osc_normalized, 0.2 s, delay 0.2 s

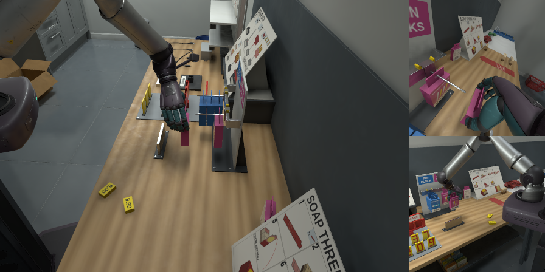R 588 -18 171, 29 -8 -95, -28 -96 0, 64, tips 15 8 125, 21 87 125, 4 87 125, -12 81 122, -28 83 109. Camera 382 -717 702, 29 72 -63, 94 -34 4

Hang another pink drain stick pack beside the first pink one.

[0.017, -0.009, 0.001, -0.007, 0.007, -0.016, -0.01, 0.000, 0.000, 0.000, 0.000, 0.000, 0.000, 0.000, 0.000, 0.000, 0.000, 0.000, 0.000, 0.000, 0.000, 0.000]
